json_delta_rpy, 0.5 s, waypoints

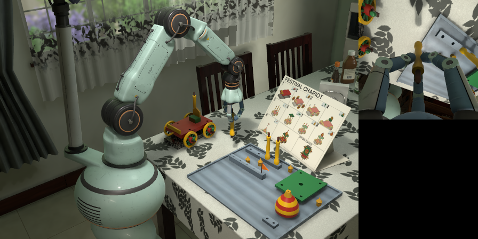R 458 -187 175, 1 0 -100, -31 -95 0, 11, tips 0 -14 146, 12 7 146, -11 6 146. Base. Camera -853 -871 961, 71 53 -47, 57 -82 -6

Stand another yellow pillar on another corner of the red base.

{"arm": {"position": {"x": -6.9, "y": 182.3, "z": 26.9}, "rotation": {"roll": 0.5, "pitch": -0.4, "yaw": 1.5}, "grip": 0.00, "thumb": {"thumb_x": 0.0, "thumb_y": 4.0, "thumb_z": -1.8}, "index": {"index_x": -6.2, "index_y": -2.9, "index_z": -3.1}, "middle": {"middle_x": 6.9, "middle_y": -3.2, "middle_z": -3.7}}}
